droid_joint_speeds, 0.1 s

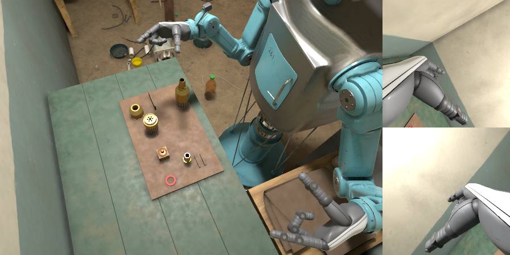R joints 11 -1 -7 135 22 -45 78, 502 -97 1158, 50 85 13, 86 -51 3, 72, tips 15 -12 123, 16 105 124, 6 44 78. L joints -5 27 69 138 86 -69 90, 358 430 1217, 71 -69 17, -70 -66 27, 72, tips 15 12 123, 16 -105 124, 6 -43 74. Torso joints 320. Base. Camera 569 457 1664, -15 -45 -88, -96 26 3

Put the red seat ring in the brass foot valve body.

[0.00, -0.01, -0.03, -0.02, -0.04, -0.03, -0.01, 0.27, 0.001, 0.024, 0.005, 0.001, -0.026, 0.004, 0.000, 0.000, 0.000, 0.00, -0.04, -0.06, 0.02, -0.05, 0.03, -0.06, 0.27, 0.000, -0.023, 0.004, 0.000, 0.021, 0.004, 0.000, 0.000, 0.000, 0.000, 0.000, 0.000, 0.00]
